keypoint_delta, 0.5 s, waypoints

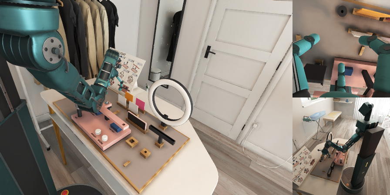R -170 464 862, 7 99 7, 49 3 -87, 92, tips 0 -60 153, 44 26 152, -44 26 152. Base. Camera 595, 6 51 86, 99 -11 0

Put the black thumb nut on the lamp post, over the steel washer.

R503518552509505453485498533t500521500i481489500m519489500
